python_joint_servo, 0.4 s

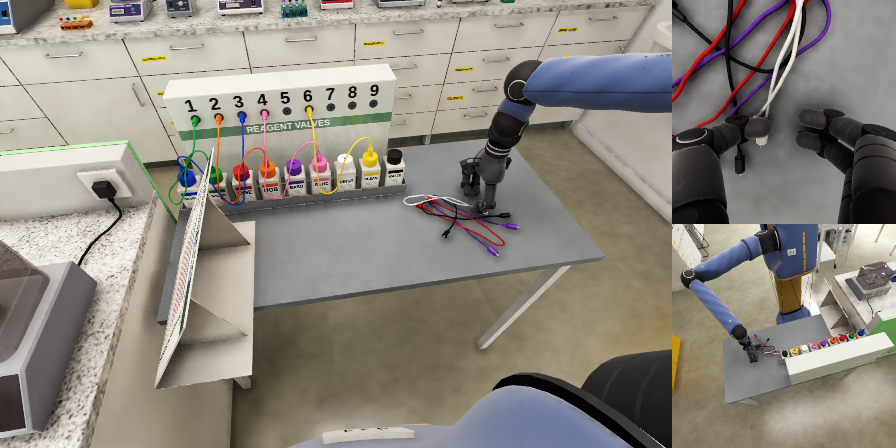R joints 103 68 -123 99 -69 1 131, 674 -593 813, -1 0 -100, 98 -20 -1, 29, tips 0 -26 158, 15 25 160, -15 25 160. Torso joints 694. Base. Camera 130 -28 1505, 62 -16 -77, -25 -97 0
arm.servo_j([1.796, 1.187, -2.152, 1.722, -1.197, 0.025, 2.288])
arm.gripper.move(0.029)
arm.move_thumb(0.000, -0.026, 0.158)
arm.move_index(0.015, 0.025, 0.160)
arm.move_middle(-0.015, 0.025, 0.160)
torso.move(0.694)
base.move(0.000, 0.000, 0.000)

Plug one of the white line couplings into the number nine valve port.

arm.servo_j([1.792, 1.199, -2.148, 1.690, -1.199, 0.031, 2.246])
arm.gripper.move(0.030)
arm.move_thumb(0.000, -0.028, 0.159)
base.move(0.000, 0.000, -0.001)
